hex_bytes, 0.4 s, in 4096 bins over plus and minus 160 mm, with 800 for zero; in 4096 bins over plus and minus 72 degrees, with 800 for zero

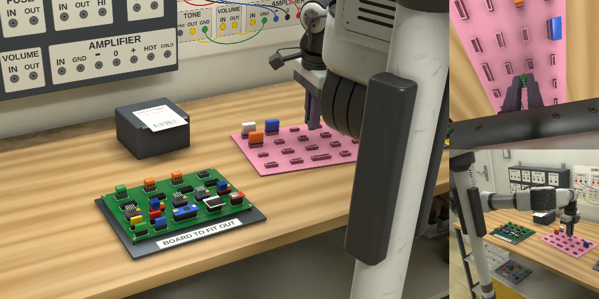R 191 570 1211, 0 100 1, -34 -1 94, 11. Base. Camera 628, 1 47 88, 100 -2 0

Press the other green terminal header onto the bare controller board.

C8B69977B8087FD7ABFFF800800800
